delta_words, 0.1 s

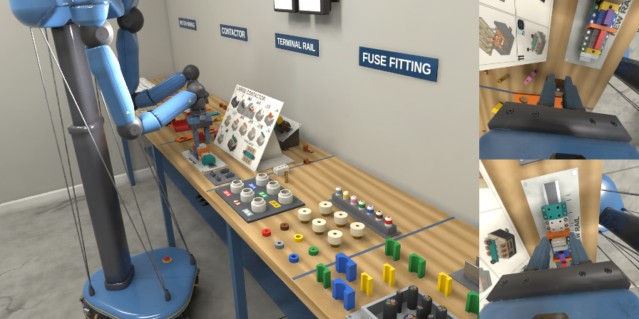R -217 673 1859, 0 100 2, -90 1 -43, 39. L -234 633 2049, 8 100 -1, -89 7 -45, 19. Base. Camera 1623, -3 38 92, 100 8 0

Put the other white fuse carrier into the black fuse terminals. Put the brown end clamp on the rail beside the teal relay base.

R left 27 up 22 near 17 tipaway 1 tipright 2 L up 1 near 3 close 19 B500500500
